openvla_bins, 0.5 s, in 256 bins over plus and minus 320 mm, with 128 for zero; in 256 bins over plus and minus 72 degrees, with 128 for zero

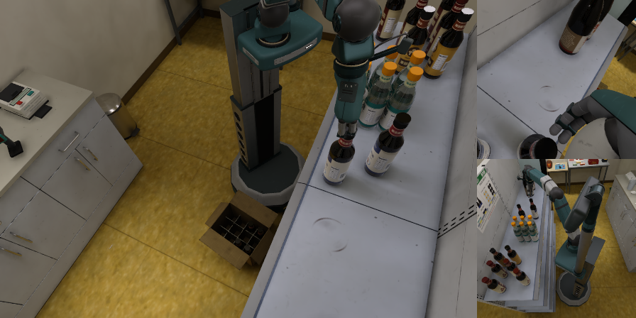R 270 -97 695, 42 18 89, -31 95 -4, 49, tips 16 15 124, 21 79 125, 4 78 125. Base. Camera 2104, -10 -52 -85

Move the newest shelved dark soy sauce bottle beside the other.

128 129 130 86 85 93 131 128 128 128 128 128 128 128 128 128 128 128 128
